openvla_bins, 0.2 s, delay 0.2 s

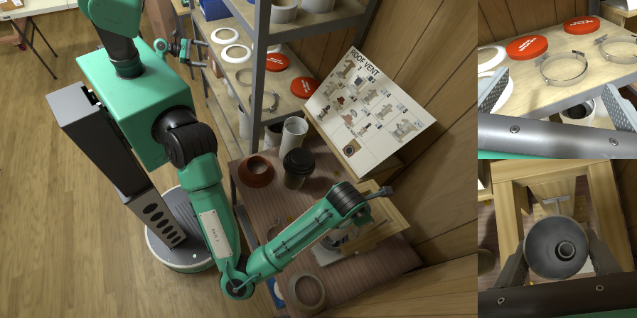R 377 162 765, 54 30 79, 35 77 -53, 63. L -167 -518 1210, 97 9 21, -4 96 -28, 110. Base. Camera 1813, -1 -55 -83

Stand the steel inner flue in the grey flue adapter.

129 135 138 128 128 128 122 128 128 128 128 128 128 255 128 128 128
